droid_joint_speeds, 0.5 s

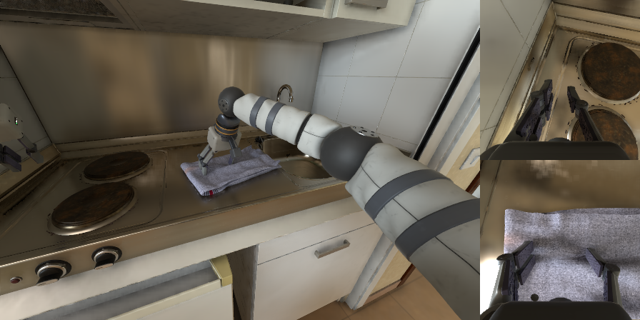R joints 116 18 96 53 -96 -79 23, 630 -125 924, 38 13 -92, 22 -98 -5, 90. L joints 133 33 74 53 -92 -73 35, 649 336 1015, 55 16 -82, 27 -96 -1, 26. Torso joints 404. Camera 132 -30 1197, 84 -29 -45, -33 -94 0

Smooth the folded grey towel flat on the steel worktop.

[0.05, -0.12, -0.09, 0.09, -0.05, -0.03, 0.46, 0.26, 0.00, 0.00, 0.00, 0.00, 0.00, 0.00, 0.00, 0.78, 0.000]
